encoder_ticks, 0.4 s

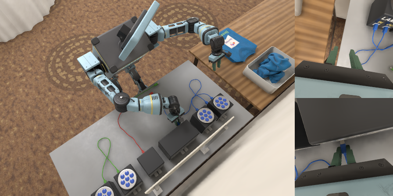R joints 126 2 -98 61 79 -74 62, 669 14 54, 34 0 -94, 0 -100 0, 15. L joints 119 75 -69 97 84 -88 21, 548 486 162, 34 0 -94, 0 -100 0, 36. Torso joints 311. Base. Camera 917 -373 1233, -40 26 -88, 61 79 -4
3483,2066,929,2741,2943,1203,2755,15,3407,2903,1260,3150,3002,1044,2282,36,311,0,0,2048

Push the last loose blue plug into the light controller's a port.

3470,2030,939,2638,2951,1211,2688,0,3406,2900,1259,3145,3002,1044,2281,36,311,0,0,2048
